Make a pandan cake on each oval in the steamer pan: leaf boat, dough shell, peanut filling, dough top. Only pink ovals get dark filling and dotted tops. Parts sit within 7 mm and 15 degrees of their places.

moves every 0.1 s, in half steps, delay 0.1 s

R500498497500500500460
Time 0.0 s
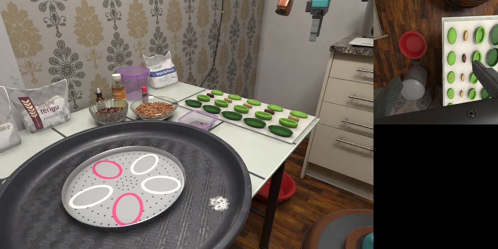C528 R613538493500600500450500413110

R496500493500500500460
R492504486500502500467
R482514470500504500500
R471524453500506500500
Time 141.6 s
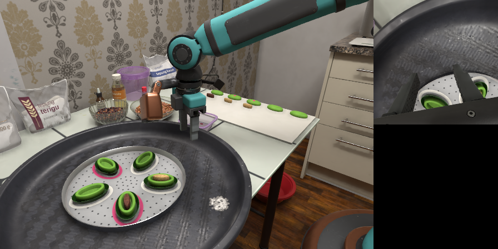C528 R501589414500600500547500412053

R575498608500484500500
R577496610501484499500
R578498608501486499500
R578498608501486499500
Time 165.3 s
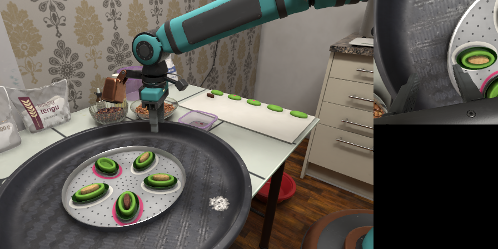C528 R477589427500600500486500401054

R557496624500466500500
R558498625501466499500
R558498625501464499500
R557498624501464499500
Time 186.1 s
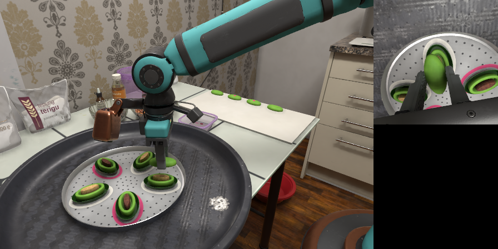C528 R480594379500600500494500400031

hold
R501500499
hold
hold
hold
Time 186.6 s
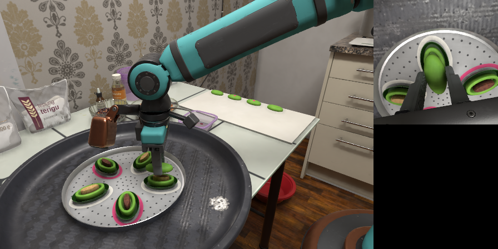C528 R479596378500600500495500400031

hold
R504496504
hold
hold
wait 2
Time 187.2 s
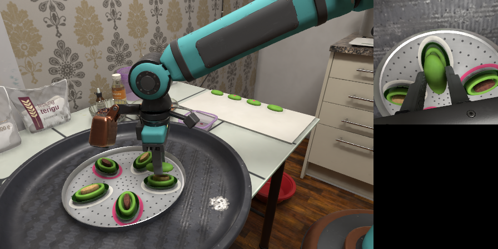C528 R479596379500600500495500400031

R503510500
R503522500
R503532500500502500500
R501530501
R501522501
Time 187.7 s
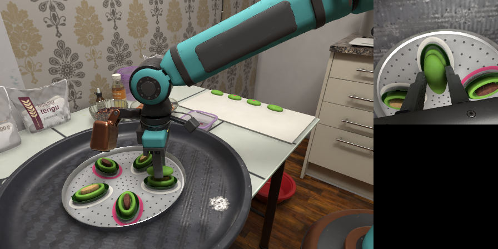C528 R480600379500600500494500400031

R501514501
hold
R503500500500500500518
hold
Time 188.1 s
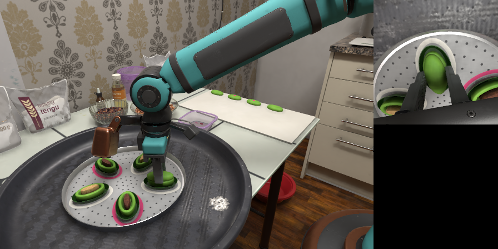C528 R479603379500600500494500400032

hold
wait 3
R503488500
R504474501
R508452509
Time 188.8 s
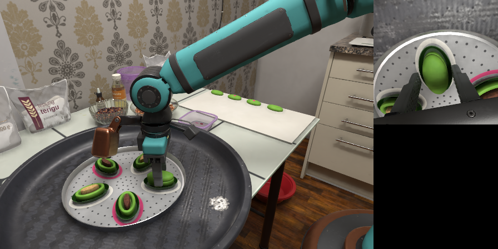C528 R480602379500600500494500400049

R520436520500504500500
R542436546500508500500
R566446570500512500500
R584466589500516500500
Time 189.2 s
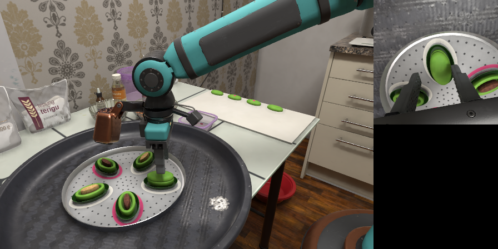C528 R484592384500600500491500400049

R590480594500516500500
R592492594500518500500
R592496594500516500500
R591498596503518500500
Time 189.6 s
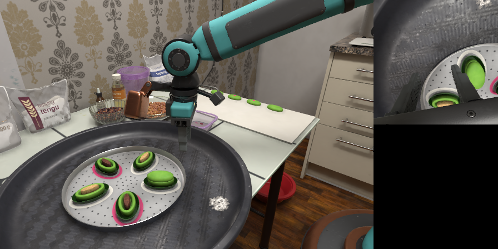C528 R499589400500600499481499402049

R591500596503516500500
R591498596501518499500
R591498596500516500500
R591498596501516499500
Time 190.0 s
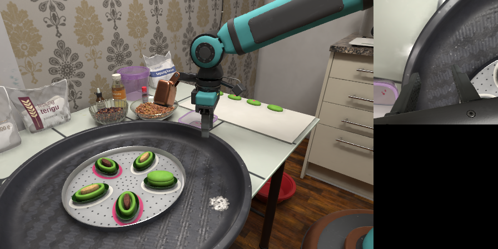C528 R515589417500600499471499404049

R591500596501516499500
R591498596501518499500
R591500596501518499500
R591498596503516500500
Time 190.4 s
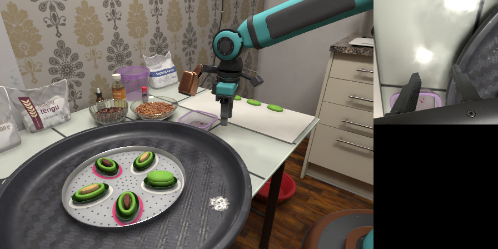C528 R531589433500600499461499408049

R591498596503516500500
R591498596501516499500
R591500596501518499500
R591500596501516499500
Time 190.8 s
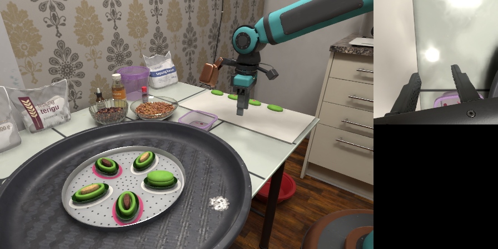C528 R547589450499600499452499412049

R591500596501516499500
R591498596501516499500
R591500596501518499500
R591500596501518499500
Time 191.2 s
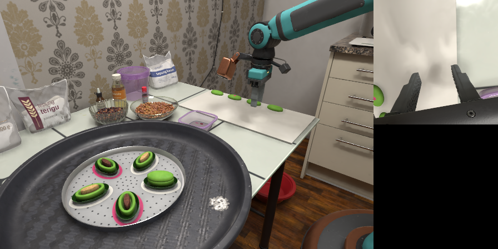C528 R563589467499600499443499418049

R591500596501516499500
R590506594501516499500
R585514590501516499500
R571532573501514499500
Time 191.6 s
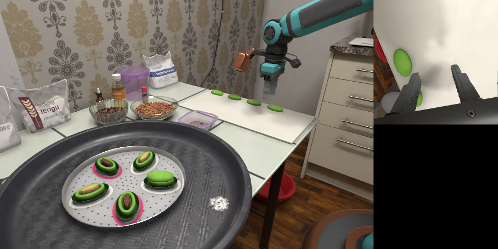C528 R579590484499600499435499424049

R553542554
R531544531503504497500
R514534514
R504518501501502499500
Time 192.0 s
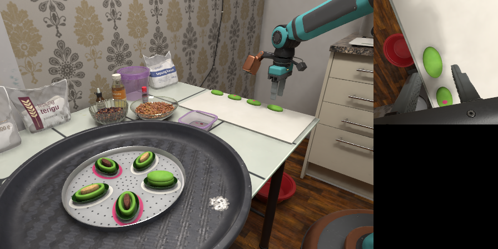C528 R587597493500600500431500428049

R501506499
hold
hold
hold
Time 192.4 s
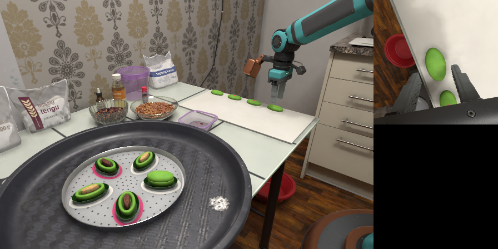C528 R588599493500600500430500428049

hold
hold
R500498497
R499498496
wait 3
R500510497
R501524499
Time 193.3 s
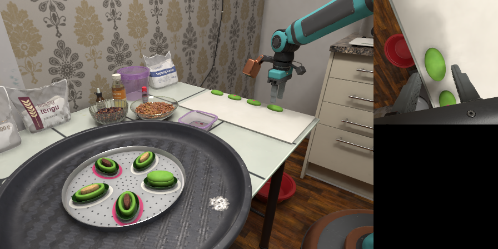C528 R587599493500600500430500428049

R501534499
R500536500
R500530500
R500524497500500500493
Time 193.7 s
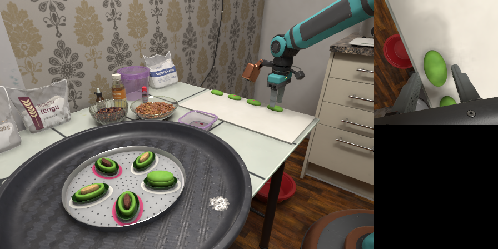C528 R587605493500600500430500428049

R501514499
R500508497
hold
hold
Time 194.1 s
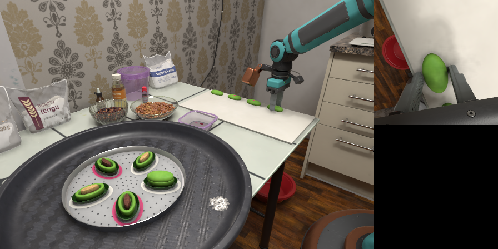C528 R587608493500600500430500428042

R501498499
R501498499500500500492
hold
hold
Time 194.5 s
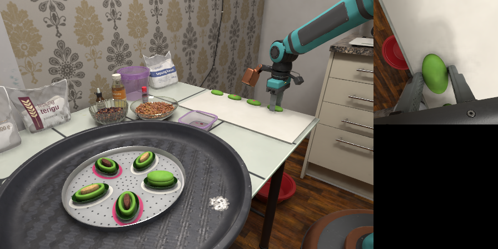C528 R587608493500600500430500428036

hold
R500498497500500500493
hold
hold
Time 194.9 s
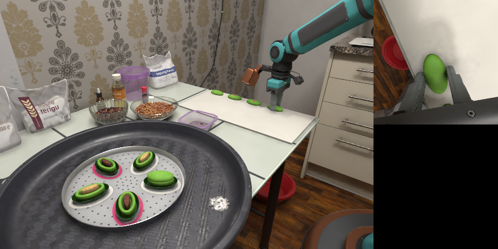C528 R587608493500600500430500428033

hold
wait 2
R501486499
R501472499503500500500
R499446496
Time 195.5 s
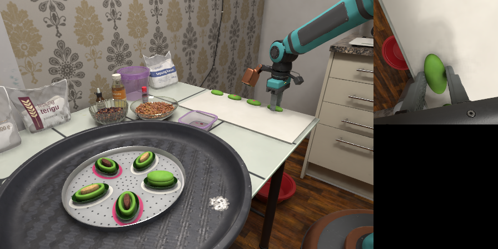C528 R587607493500600500430500428031

R489426489501498499500
R468414470500492500500
R443418450500484500500
R420442430500478500500
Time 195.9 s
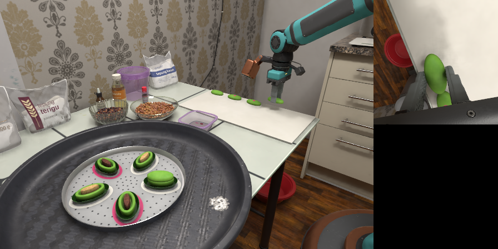C528 R584595490500600501432501427031

R406468418500476500500
R400488416499476501500
R398496413499474501500
R399498411499474501500
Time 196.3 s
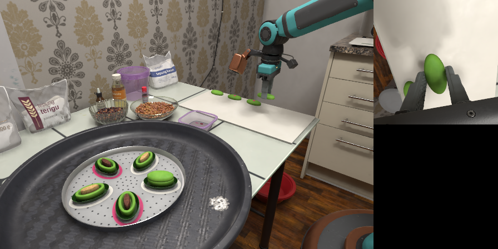C528 R568589477500600501443501418031

R399500411500474500500
R399500411499474501500
R398500413499474501500
R398500413499474501500
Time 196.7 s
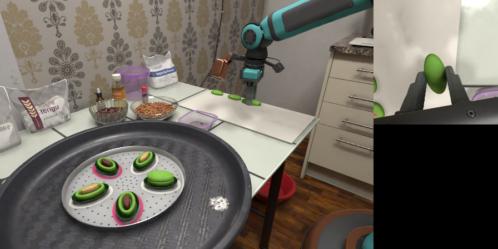C528 R550589462501600501457501410031

R398498413499474501500
R398498413499474501500
R398498413499474501500
R398500413499474501500
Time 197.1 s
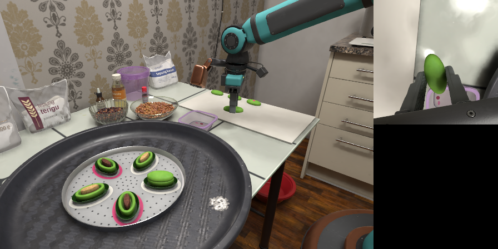C528 R532589447501600501472501404031

R398500413499474501500
R398500413499474501500
R399500414499474501500
R399500414499474501500
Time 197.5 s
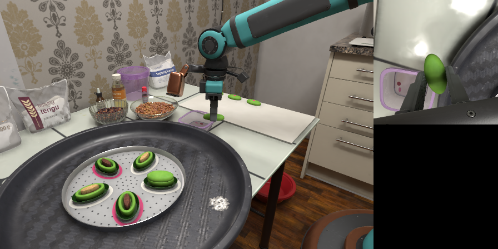C528 R513589432501600501488501401031

R399498414499474501500
R398500413499474501500
R398500413499474501500
R398500413499474501500
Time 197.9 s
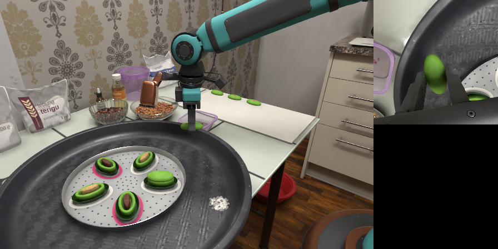C528 R495589417500600501504501400031

R399500414499474501500
R399500414499474501500
R399500414499474501500
R398498416499474501500
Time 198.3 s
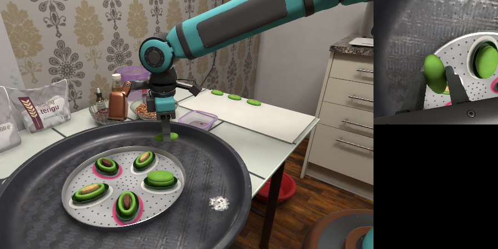C528 R477589401500600500520500402031

R399498414499474501500
R399500414500474500500
R400500416500474500500
R400504416499474501500
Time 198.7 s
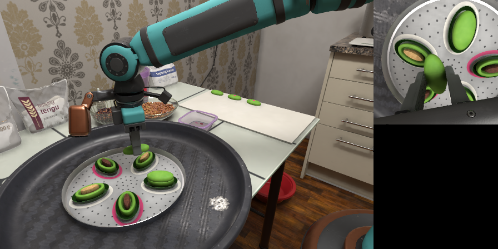C528 R459590386500600501536500407031

R405508420499476501500
R416516428499478501500
R431520441499482501500
R457524461499488501500
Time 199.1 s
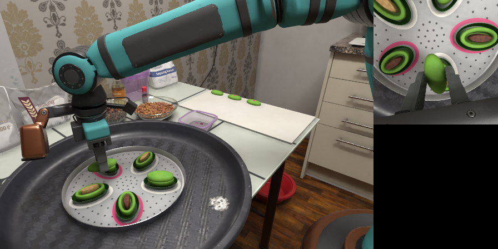C528 R442592372500600501549500413031

R478520480
R493512493
hold
hold
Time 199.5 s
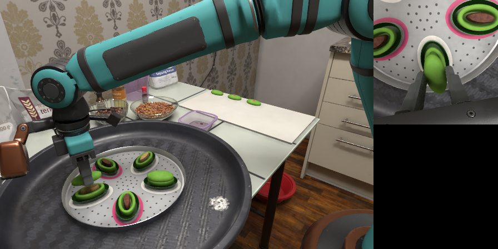C528 R438595369500600500552500415031

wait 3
R503498503
R504498504
hold
R504496501
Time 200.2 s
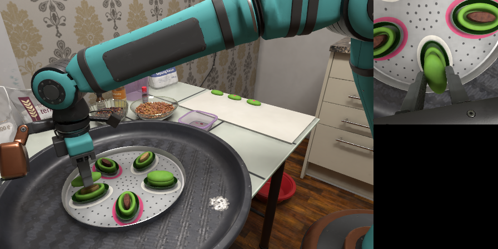C528 R438596369500600500552500415031

hold
hold
R503508500
R503520500500498500500
R503530500
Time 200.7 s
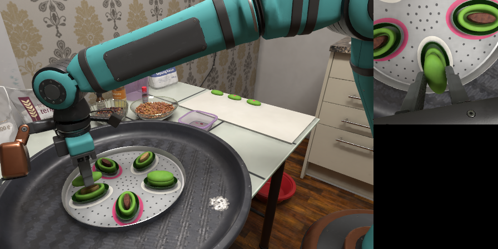C528 R438597369500600500552500415031

R501528501
R501520501
R501512501
R503504500
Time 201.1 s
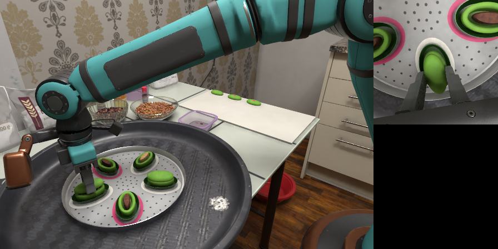C528 R438602369500600500553500415031

R503500500501500501518
hold
hold
hold
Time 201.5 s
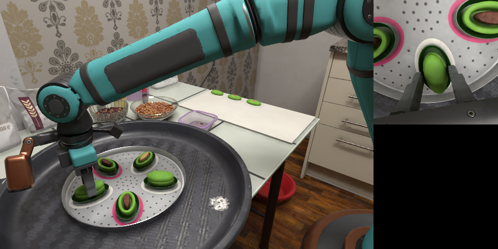C528 R438603369500600501553501415049

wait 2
R501486501
R504472501
R511448511500502500500
R527432524500508500500
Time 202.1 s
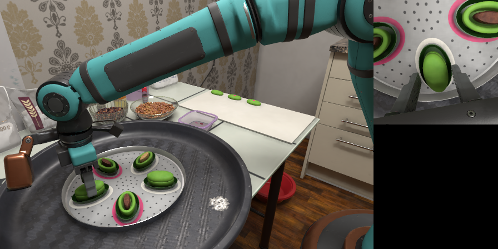C528 R438600369499600501553501415049

R550434554500514500500
R574450579500522500500
R590470597500526500500
R594484599500528500500
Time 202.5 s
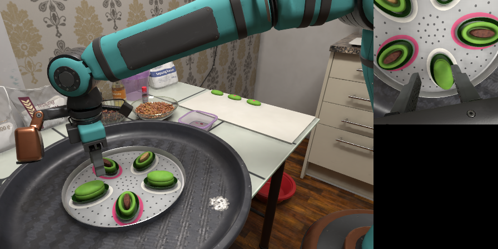C528 R447590379500600501545501411049

R595492600500526500500
R595496600500526500500
R595496600500526500500
R595496600500528500500
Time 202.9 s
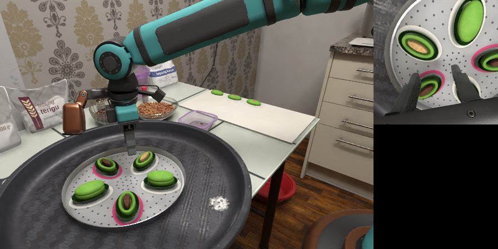C528 R464589396499600500529500404049

R595498600500528500500
R595498600500528500500
R595498600501526499500
R597496601501526499500
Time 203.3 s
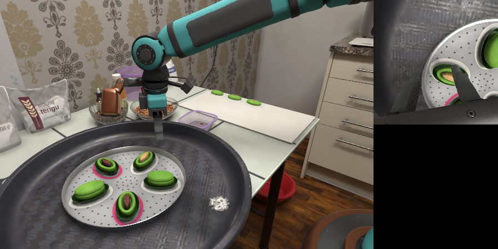C528 R480589414499600500512500401049

R595496603501526499500
R594498601500528500500
R595498600500528500500
R595498600501528499500
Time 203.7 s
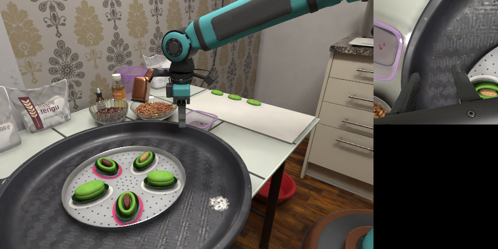C528 R497589432499600499496499400049

R595496600501526499500
R594498601501526499500
R594498601501526499500
R595498600501528499500
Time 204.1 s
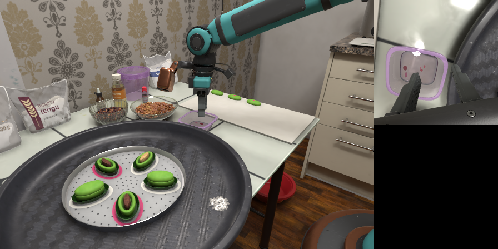C528 R514589450499600499479499402049

R595496600501528499500
R594496601501528499500
R594498601501526499500
R594498601501526499500
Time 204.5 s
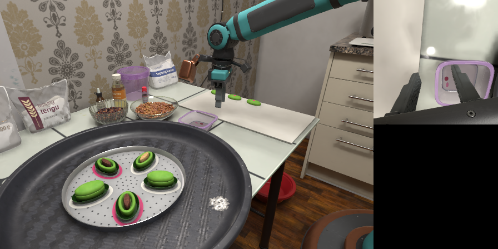C528 R530589467499600499462499407049

R594498601501526499500
R594498601501528499500
R592498600501528499500
R592498600501528499500
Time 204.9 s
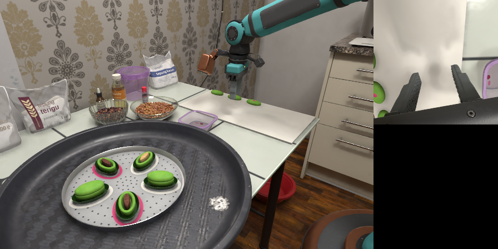C528 R547589485499600499447499415049

R594502599501526499500
R591512596501526499500
R577528581501522499500
R557542561501516499500
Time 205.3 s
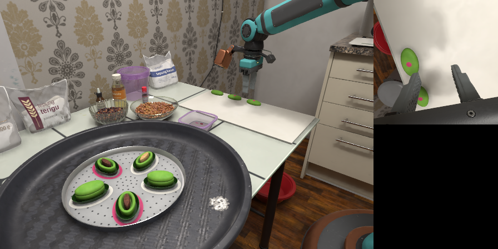C528 R563591502499600499434499425049

R532544536501508499500
R515536516
R504518504
hold
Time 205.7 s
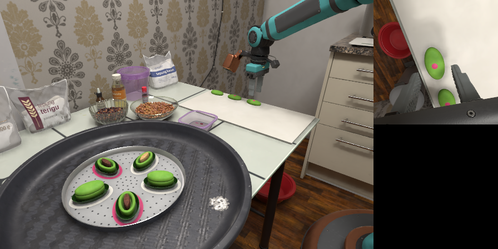C528 R569598509500600499430499429049

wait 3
R500498497
R499498496
hold
hold
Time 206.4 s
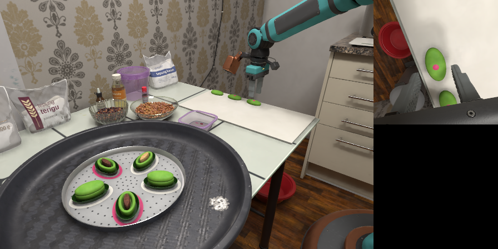C528 R569599509500600500430500428049

hold
R500510497
R501524499
R501536499
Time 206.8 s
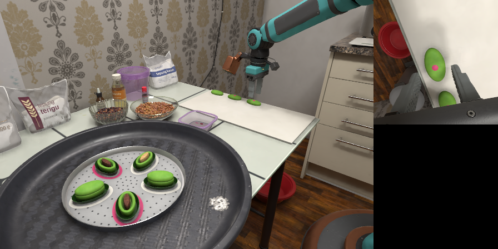C528 R569600509500600500430500428049

R500536500
R500532500
R501524499501502501493
R501514499
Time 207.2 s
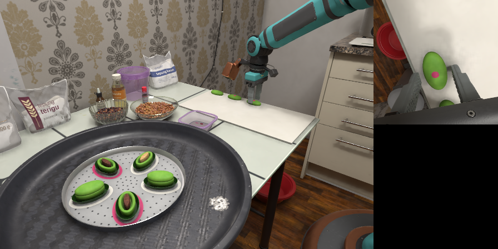C528 R569607509500600500430500429046

R500506497
R500502497
hold
hold
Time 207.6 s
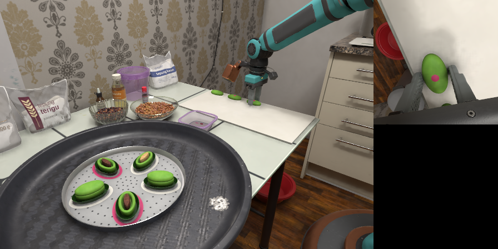C528 R569608509499600500430500429042

R501496499501500499492
hold
hold
hold
